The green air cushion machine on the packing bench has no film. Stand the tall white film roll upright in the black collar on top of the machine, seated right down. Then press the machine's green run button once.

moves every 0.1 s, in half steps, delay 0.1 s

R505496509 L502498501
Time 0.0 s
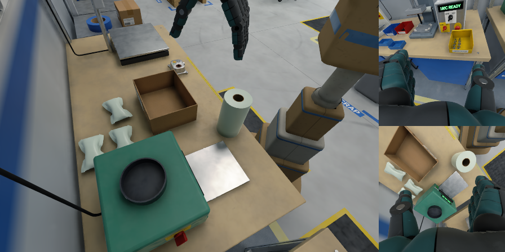C554 R516563367500600500594500466156t500404681i543593684m514593684r486593684l457593684e546491445 L688635242434545440440516578157t500597680i543407683m514407683r486407683l457407683e763613358

R508498508
R510504502496498498500 L504496502
R517514496493492497500 L504496502
R522526488490488494500
R530538480487484490500
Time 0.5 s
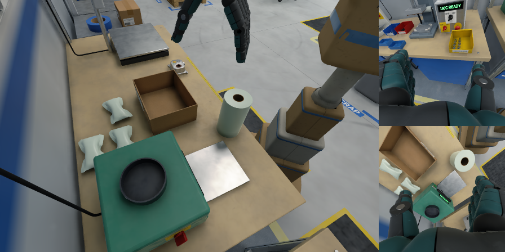C554 R519567364503600496596496471156t500404681i543593684m514593684r486593684l457593684e545493445 L688635242434545440440516578157t500597680i543407683m514407683r486407683l457407683e763613358

R540546471481482488500
R549552464475478487500
R558556459471476486500e484532508
R563558457468476484500e491524507
R570554456463478485500e490532509
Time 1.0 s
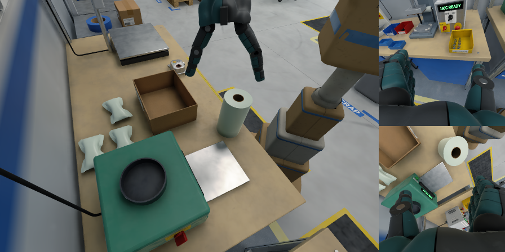C554 R531582353519595476598479493156t500404681i543593684m514593684r486593684l457593684e542499446 L687635242434545440440516578157t500597680i543407683m514407683r486407683l457407683e763613358

R576550453457482484500e488546514
R576544453454486485500e487548521
R572538456453490489500e490554524
R566528460452494491500e492558529
R559518468451500493500e495558533
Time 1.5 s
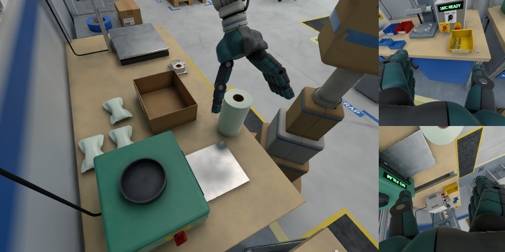C554 R550594338534576445594470516156t500404681i543593684m514593684r486593684l457593684e539511451 L688636242434545440440516578157t500597680i543407683m514407683r486407683l457407683e763613358

R547514474453508498500e498558536
R535510482456514501500e502558538
R521506491462520504500e505556539
R507506503467524506500e509552541
R496506514473528508500
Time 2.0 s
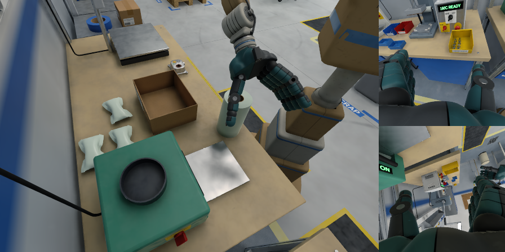C554 R557597332525552419596476514156t500404681i543593684m514593684r486593684l457593684e540522458 L688635242434545440440516578157t500597680i543407683m514407683r486407683l457407683e763613358

R488510523480532511500
R484510532488532512500
R481514540495530513500
R480516544499530513500
R478518547504528512500
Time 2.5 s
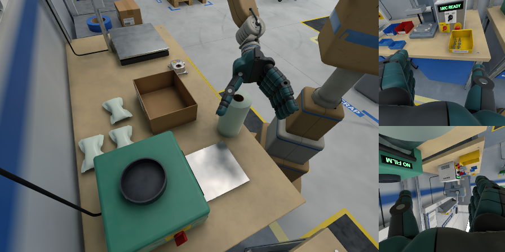C554 R552602339495542409599487488156t500404681i543593684m514593684r486593684l457593684e543531469 L688635242434545440440516578157t500597680i543407683m514407683r486407683l457407683e763613358

R482516549506524511500
R485514546507520509500
R489514541508518508500
R493510534508514506500
R496506526507510505500
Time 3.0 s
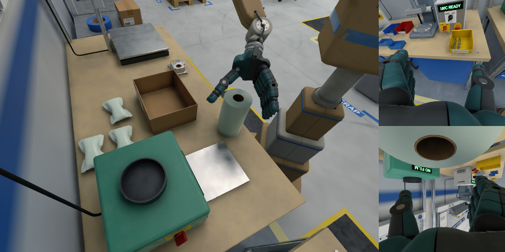C554 R547608351471546416594498467156t500404681i543593684m514593684r486593684l457593684e548537477 L688635242434545440440516578157t500597680i543407683m514407683r486407683l457407683e762613358

R497502518503506503500
R498498510502504501500
hold
hold
hold
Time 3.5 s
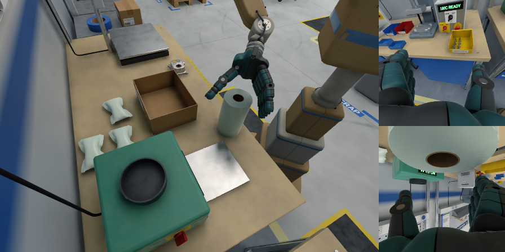C554 R546609353468547418593500464156t500404681i543593684m514593684r486593684l457593684e549537478 L688635242434545440440516578157t500597680i543407683m514407683r486407683l457407683e762613358

hold
R507510514505500498500t500503500i500496500m500496500r500496500l500496500
R512530524510500496500t500509500i500491500m500491500r500491500l500491500
R514544534516500494500t500511500i500488500m500488500r500488500l500488500
R516552539521500491500t500510500i500489500m500489500r500489500l500489500
R516556539524500490500t500510499i500489500m500489500r500489500l500489500
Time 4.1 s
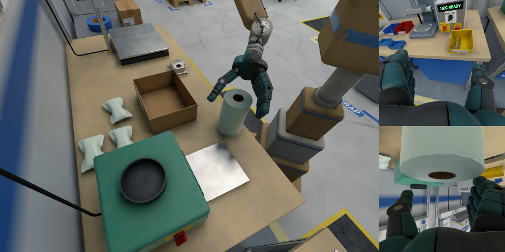C554 R548616358470555422593500464145t500412681i543583684m514583684r486583684l457583684e553543482 L688635242434545440440516578157t500597680i543407683m514407683r486407683l457407683e762613358

R514558538524500490500t500510499i500489500m500489500r500489500l500489500
R514556538522500489500t500510499i500490499m500490499r500490499l500490499
R517552537521500491500t500510499i500490499m500490499r500490499l500490499
R516540530518500492500t500511500i500489500m500489500r500489500l500489500
R511528522513500495500t500511500i500488500m500488500r500488500l500488500
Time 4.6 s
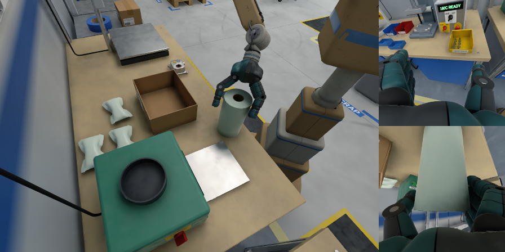C554 R551631367474570434593500464119t500425681i543569683m514569683r486569683l457569683e560554487 L688635242434545440440516578157t500597680i543407683m514407683r486407683l457407683e762613358

R506520516510500496500t500511500i500489500m500489500r500489500l500489500
R505516513508500497500t500511500i500495500m500501500r500495500l500495500
R504510512505500498500t500500499i500499500m500499500r500499500l500499500
Rt500510500i500496500m500497500r500497500l500497500
Rt500519500i500492500m500492500r500492500l500492500
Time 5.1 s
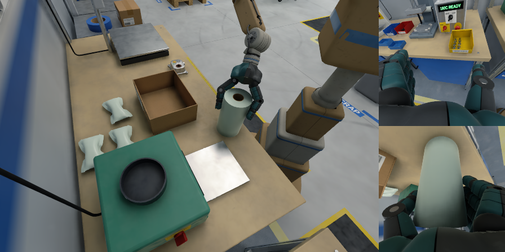C554 R553637371477576439593500464103t500432680i543560683m514560683r486560683l457560683e563558488 L688636242434545440440516578157t500597680i543407683m514407683r486407683l457407683e762613358

R500500506t500528500i500488500m500488500r500488500l500488500
R500500504
Rt500528499i500487500m500487500r500487500l500487500
hold
hold
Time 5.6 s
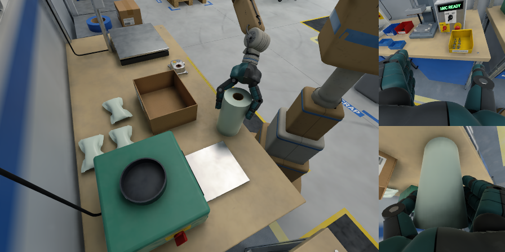C554 R553637371477577440593499464099t500434680i543559683m514559683r486559683l457559683e562558488 L688635242434545440440516578157t500597680i543407683m514407683r486407683l457407683e762613358

hold
hold
hold
R495482496
R488462488
R472442469499504502500
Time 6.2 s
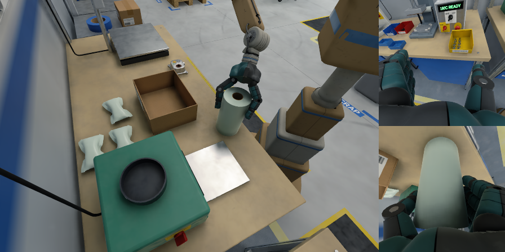C554 R552636371477577440593499464099t500434680i543559684m514559684r486559684l457559684e560555487 L688636242434545440440516578157t500597680i543407683m514407683r486407683l457407683e762613358

R458432455499508502500
R449424446499510502500
R445422445499510502500e447386402
R443424444499510502500e469406413
R440426447499512502500e482426428
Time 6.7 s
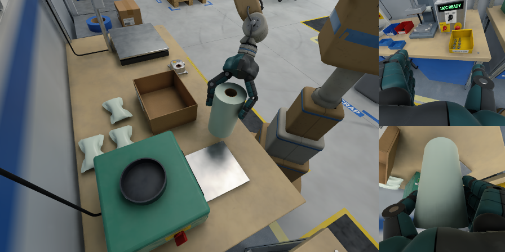C554 R537618356472577443590499455099t500434680i543559684m514559684r486559684l457559684e541521462 L687635242434545440440516578157t500597680i543407683m514407683r486407683l457407683e762612358

R440426447499512502500e491470455
R438424446499512502500e492532488
R439424449499510502500e490582502
R441426450499510502500e488612493
R442430446497510501500e485620472
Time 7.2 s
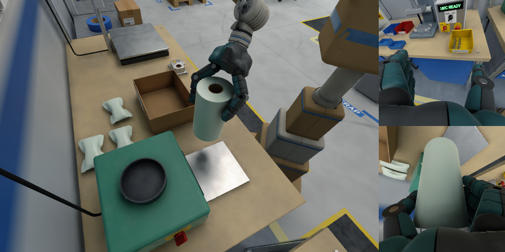C554 R521602342466577446585500447099t500434680i543559684m514559684r486559684l457559684e539522456 L688635242434545440440516578157t500597680i543407683m514407683r486407683l457407683e762612358

R444434442497512501500
R441436439499512502500
R440438436498512504500
R439444434497512503500
R437446433497512503500
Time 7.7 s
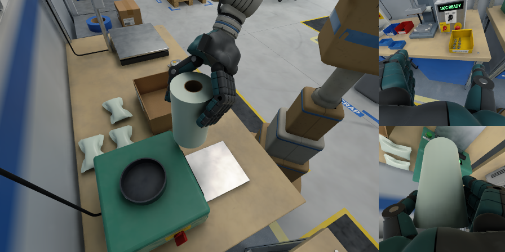C554 R502585323461577450578500438099t500434680i543559684m514559684r486559684l457559684e536555436 L687636242434545440440516578157t500597680i543407683m514407683r486407683l457407683e763613358

R435454432498512504500
R435464428498512504500
R434476423498514504500
R433486422498514504500
R436500426498512504500
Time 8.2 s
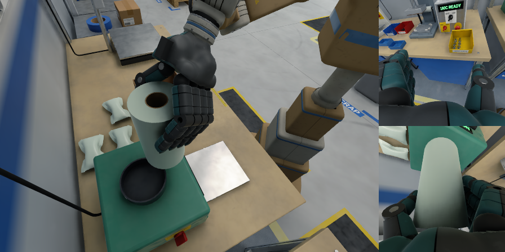C554 R484580302456578455572500430099t500434680i543559684m514559684r486559684l457559684e541564402 L688636242434545440440517578157t500597680i543407683m514407683r486407683l457407683e763613358

R441512434497510503500
R456520454
R473518476498504506500
R487506495
hold
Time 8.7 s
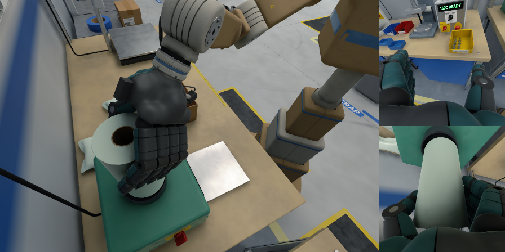C554 R474586289454578457569499427099t500434680i543559684m514559684r486559684l457559684e546562386 L687636242434545440440516578157t500597680i543407683m514407683r486407683l457407683e763613359

hold
hold
hold
hold
R505488504
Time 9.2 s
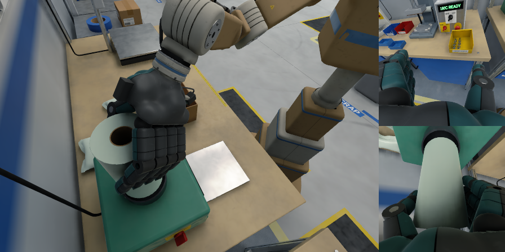C554 R473586290453577456568500427099t500434680i543559684m514559684r486559684l457559684e546562386 L688636242434545440440516578157t500597680i543407683m514407683r486407683l457407683e763613359

R504486506
R504486506
hold
hold
hold
R507504505
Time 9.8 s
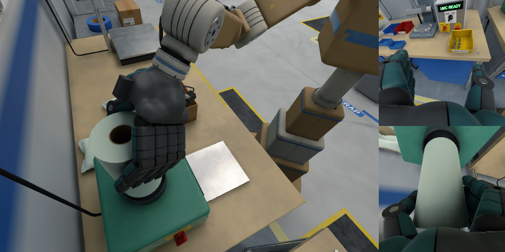C554 R473585290453577456568500427099t500434680i543559684m514559684r486559684l457559684e546562386 L688635242434545440440516578157t500597680i543407683m514407683r486407683l457407683e763613359

R508516506
R506526507
R505524504
R505524504
R505520504
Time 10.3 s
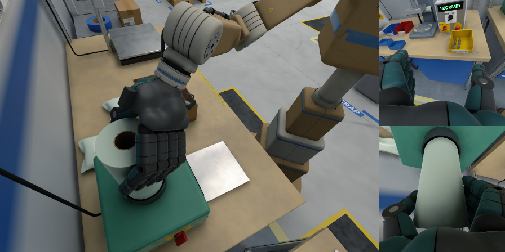C554 R473592290453577456568500427099t500434680i543559684m514559684r486559684l457559684e547566388 L687635242434545440440516578157t500597680i543407683m514407683r486407683l457407683e763613359

R504516506
R505510504
R506500502
hold
hold
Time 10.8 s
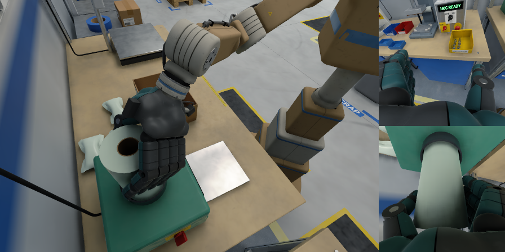C554 R473596290453576456568500427099t500434680i543559684m514559684r486559684l457559684e547567388 L688635242434545440440516578157t500597680i543407683m514407683r486407683l457407683e763613359

hold
R504498502t500521501i500490500m500490500r500490500l500490500
R504496502t500507501i500497500m500497500r500497500l500497500
Rt500499500i500501500m500501500r500501500l500501500
Rt500499500i500502500m500502500r500502500l500502500
Rt500499500i500502500m500502500r500502500l500502500
R507494503t500499500i500503500m500503500r500503500l500503500
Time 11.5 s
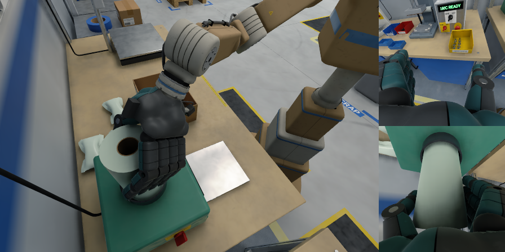C554 R473596290453577456568500427104t500431679i543561684m514561684r486561684l457561684e547567388 L688635242434545440440516578157t500597680i543407683m514407683r486407683l457407683e763613358

R513490510t500496500i500506500m500507500r500506500l500506500
R520484519t500491500i500511500m500513500r500511500l500511500
R534474533t500486501i500515500m500516500r500515500l500515500
R548468546t500484500i500512500m500512500r500512500l500512500
R562464558496500498500t500493501
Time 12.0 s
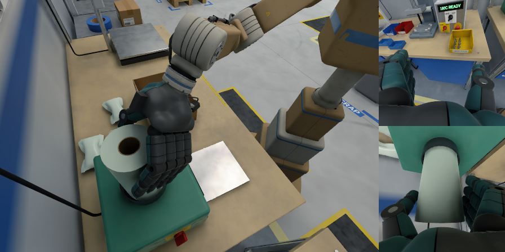C554 R479593295453576456568500427127t500421680i543574684m514574684r486574684l457574684e545570396 L688636242434545440440516578157t500597680i543407683m514407683r486407683l457407683e763613359

R573468565493498495500t500499500
R582486564490498494500
R588506560490498494500t500503500
R590532550490496494500
R585548540490496494500
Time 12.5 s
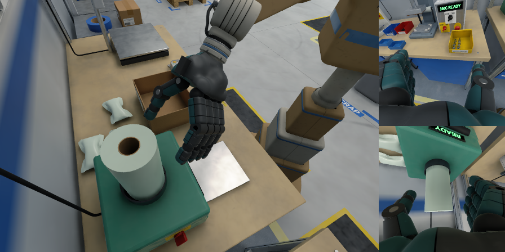C554 R497590309455574450569493428134t500418680i543578684m514578684r486578684l457578684e542571418 L688635242434545440440516578157t500597680i543407683m514407683r486407683l457407683e763613358

R579562533488496493500
R578568530489496491500
R578572530490496492500
R577570528490496494500
R577570528487496495500
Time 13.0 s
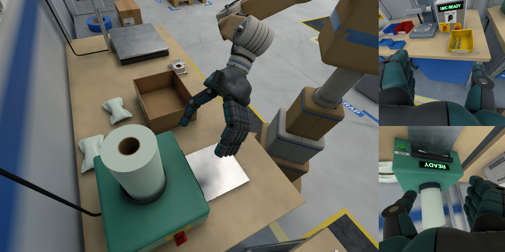C554 R520609319462570440570480432133t500419680i543578684m514578684r486578684l457578684e551584440 L688635242434545440440516578157t500597680i543407683m514407683r486407683l457407683e762613358

R577570528487496495500
R575568527490496494500
R572564525490498494500
R557550519492498494500
R540534514494498498500
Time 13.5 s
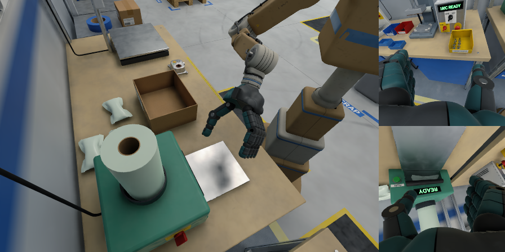C554 R538625325466566432571470436133t500419680i543578684m514578684r486578684l457578684e568599450 L688635242434545440440516578157t500597680i543407683m514407683r486407683l457407683e762613358

R521516507
hold
hold
hold
hold
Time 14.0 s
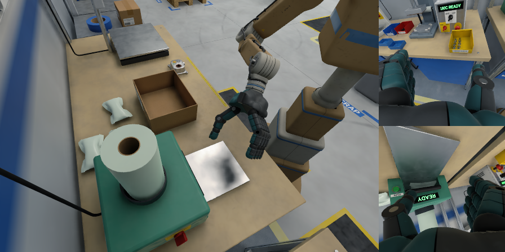C554 R543631326468564430571468437133t500419680i543578684m514578684r486578684l457578684e576603453 L688636242434545440440516578157t500597680i543407683m514407683r486407683l457407683e762613358

hold
R503498503
hold
hold
hold
R483514504
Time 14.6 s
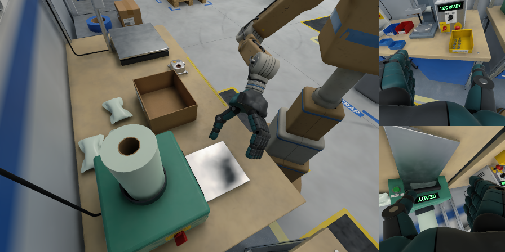C554 R544631326468564431571468437133t500419680i543578684m514578684r486578684l457578684e576603453 L688636242434545440440516578157t500597680i543407683m514407683r486407683l457407683e762613358

R464532509
R444550516
R430560517
R419560512
R416550504
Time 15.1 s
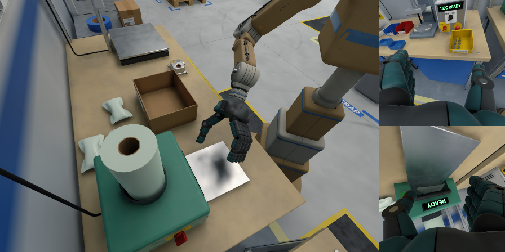C554 R528645329468564431571468437133t500419680i543578684m514578684r486578684l457578684e571600455 L688635242434545440440516578157t500597680i543407683m514407683r486407683l457407683e762613358

R425530493
R441512486
R460498486
R475496492
R483494493
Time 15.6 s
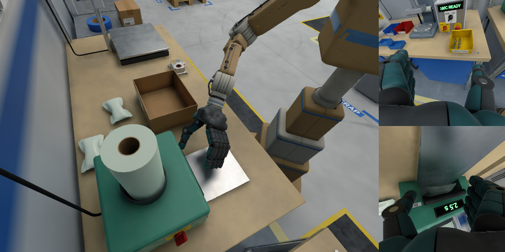C554 R513650326468564430571468438133t500419680i543578684m514578684r486578684l457578684e566598449 L687636242434545440440516578157t500597680i543407683m514407683r486407683l457407683e762613358

R483494493
R484494491t500498500
R490496494t500496500
R504496500
R524494510t500494499
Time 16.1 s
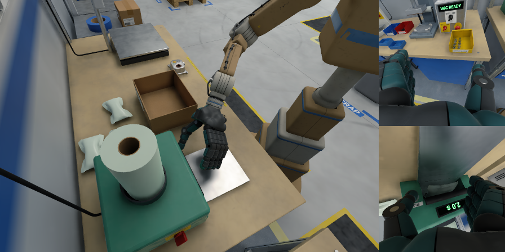C554 R512650326467566432568467435131t500422681i543578684m514578684r486578684l457578684e565598447 L688636242434545440440516578157t500597680i543407683m514407683r486407683l457407683e762613358

R549486523
R569470533t500496499
R571448534t500499500
R562432528t500501500
R552428521
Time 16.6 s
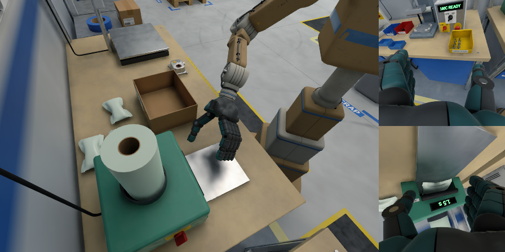C554 R526642332467564431571468437136t500417680i543578684m514578684r486578684l457578684e568596457 L688635242434545440440516578157t500597680i543407683m514407683r486407683l457407683e762613358

R543432518t500502500
R531444513
R523460512
R512478507
hold
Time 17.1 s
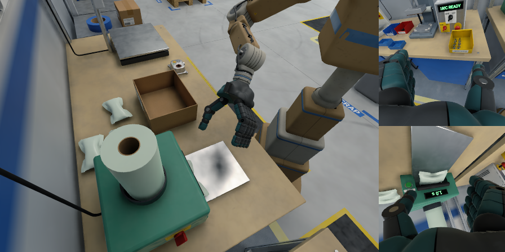C554 R535629336468564431571468437133t500419680i543578684m514578684r486578684l457578684e563587464 L688635242434545440440516578157t500597680i543407683m514407683r486407683l457407683e762613358

hold
hold
R504496502
hold
hold
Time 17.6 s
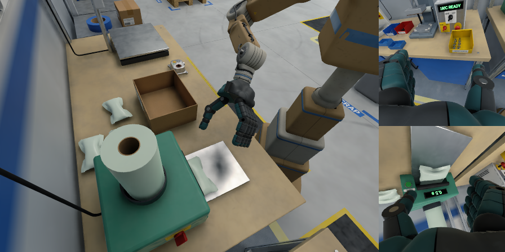C554 R535628336468564431571468437133t500419680i543578684m514578684r486578684l457578684e563587465 L688635242434545440440516578157t500597680i543407683m514407683r486407683l457407683e762613358

hold
hold
hold
hold
hold
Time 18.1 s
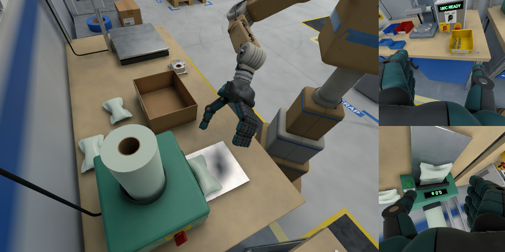C554 R535629336468564431571468437133t500419680i543578684m514578684r486578684l457578684e563587465 L688635242434545440440516578157t500597680i543407683m514407683r486407683l457407683e762613358

hold
hold
hold
hold
hold
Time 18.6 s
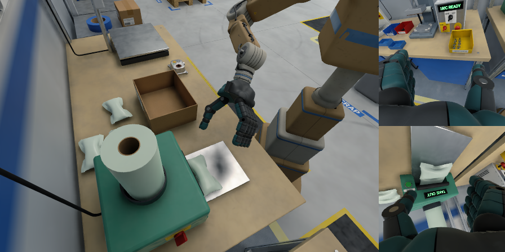C554 R535628336468564431571468437133t500419680i543578684m514578684r486578684l457578684e563587465 L688635242434545440440516578157t500597680i543407683m514407683r486407683l457407683e762613358

hold
hold
hold
hold
hold
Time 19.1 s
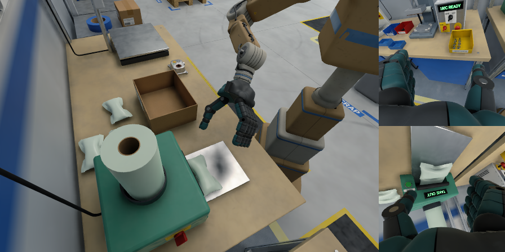C554 R535628336468564431571468437133t500419680i543578684m514578684r486578684l457578684e563587465 L688635242434545440440516578157t500597680i543407683m514407683r486407683l457407683e762613358

done
